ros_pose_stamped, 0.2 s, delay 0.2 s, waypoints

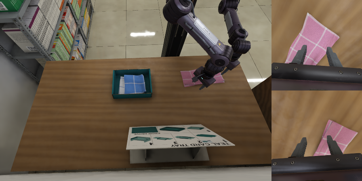R 508 -77 77, -8 0 -100, -91 -41 8, 53. L 427 99 77, -3 -5 -100, 91 41 -5, 52. Base. Camera 907 -510 871, -47 5 -88, 15 99 -2
right_pose: {position: {x: 0.5081, y: -0.0767, z: 0.0772}, orientation: {x: 0.839, y: -0.542, z: -0.035, w: 0.024}}
right_gripper: {position: 0.0528}
left_pose: {position: {x: 0.4268, y: 0.0995, z: 0.0775}, orientation: {x: -0.542, y: -0.840, z: 0.027, w: 0.000}}
left_gripper: {position: 0.0517}
base: {forward: 0.0000, left: 0.0000, turn_left: 0.000}

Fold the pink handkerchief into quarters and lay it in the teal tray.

right_pose: {position: {x: 0.5095, y: -0.0526, z: 0.0749}, orientation: {x: 0.902, y: -0.430, z: -0.032, w: 0.020}}
right_gripper: {position: 0.0568}
left_pose: {position: {x: 0.4009, y: 0.0780, z: 0.0743}, orientation: {x: -0.430, y: -0.902, z: 0.020, w: -0.023}}
left_gripper: {position: 0.0557}
